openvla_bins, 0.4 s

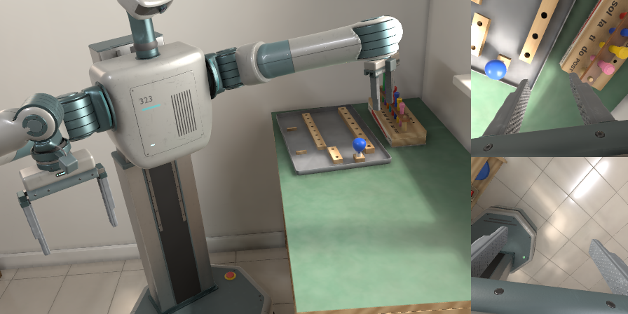R -316 155 939, 11 87 48, -84 34 -42, 128. L 508 -185 1590, 17 88 44, 78 -40 48, 62. Base. Camera 833, -12 -87 -48

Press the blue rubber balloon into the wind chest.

128 128 128 128 128 128 255 100 146 114 119 81 98 123 128 128 128
